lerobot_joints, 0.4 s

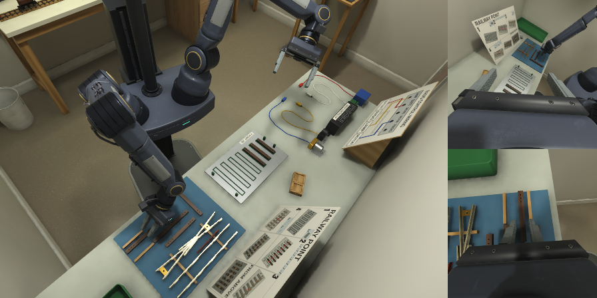R joints -10 61 -5 101 99 -54 151, 493 -257 45, 17 -61 -78, -96 -28 0, 27. L joints 24 3 -27 94 44 90 78, 379 378 407, 47 -71 -52, -74 -64 20, 110. Torso joints 576. Base. Camera 842 -231 1015, -44 34 -83, 52 85 7
{"right_j1.pos": -9.6, "right_j2.pos": 60.6, "right_j3.pos": -5.4, "right_j4.pos": 100.8, "right_j5.pos": 98.5, "right_j6.pos": -54.4, "right_j7.pos": 151.1, "right_grip.pos": 24, "left_j1.pos": 23.9, "left_j2.pos": 3.0, "left_j3.pos": -26.7, "left_j4.pos": 94.3, "left_j5.pos": 43.7, "left_j6.pos": 89.7, "left_j7.pos": 77.6, "left_grip.pos": 100, "t1.pos": 576.5, "forward.pos": 0.0, "left.pos": 0.0, "turn_left.pos": 0.0}

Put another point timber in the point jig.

{"right_j1.pos": -9.1, "right_j2.pos": 63.0, "right_j3.pos": -6.0, "right_j4.pos": 99.7, "right_j5.pos": 97.2, "right_j6.pos": -53.4, "right_j7.pos": 152.6, "right_grip.pos": 24, "left_j1.pos": 23.9, "left_j2.pos": 3.0, "left_j3.pos": -26.7, "left_j4.pos": 94.4, "left_j5.pos": 43.7, "left_j6.pos": 89.7, "left_j7.pos": 77.6, "left_grip.pos": 100, "t1.pos": 576.5, "forward.pos": -0.2, "left.pos": 0.1, "turn_left.pos": 0.0}
